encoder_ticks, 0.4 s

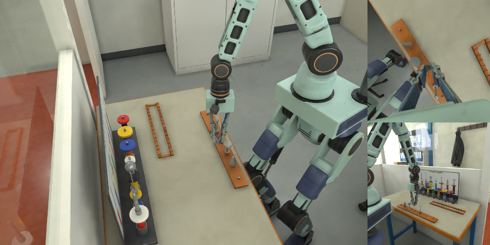R joints 37 26 11 135 9 18 -90, 353 -119 77, 9 11 -99, 81 -58 1, 17. Torso joints 336. Base. Camera 922 559 946, -39 -63 -67, -83 56 -4
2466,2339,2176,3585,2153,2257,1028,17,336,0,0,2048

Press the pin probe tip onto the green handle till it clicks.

2358,2352,2102,3402,2158,2410,1157,0,336,0,0,2048
